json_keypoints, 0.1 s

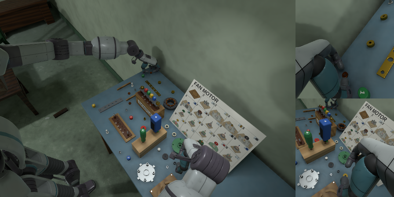R 535 -384 228, -30 7 -95, 76 62 -20, 15, tips 24 33 133, 26 83 135, 8 54 93. L 853 305 3, 3 -1 -100, -90 44 -3, 15, tips 24 -34 133, 26 -83 135, 8 -54 93. Base. Camera 286 -554 999, 32 53 -79, 84 -55 -2
{"right": {"points": [571.5, -392.4, 341.9, 521.6, -394.6, 231.3, 548.5, -372.9, 224.4], "thumb": [24.4, 33.0, 133.3], "index": [25.8, 83.0, 134.9], "middle": [8.2, 54.2, 92.8]}, "left": {"points": [848.9, 306.3, 122.9, 837.0, 312.6, 2.5, 868.1, 297.4, 3.6], "thumb": [24.1, -33.6, 133.1], "index": [25.7, -82.9, 134.8], "middle": [8.5, -54.4, 92.8]}, "base": [0.0, 0.0, 0.000]}

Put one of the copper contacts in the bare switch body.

{"right": {"points": [571.5, -392.5, 342.0, 521.5, -394.8, 231.5, 548.5, -373.0, 224.5], "thumb": [24.1, 32.2, 132.9], "index": [25.8, 83.2, 135.0], "middle": [9.0, 54.4, 92.6]}, "left": {"points": [848.9, 306.2, 116.9, 836.9, 312.6, -3.6, 868.2, 297.3, -2.4], "thumb": [24.1, -33.9, 133.1], "index": [25.7, -82.7, 134.8], "middle": [8.5, -54.5, 92.8]}, "base": [0.0, -0.1, 0.000]}
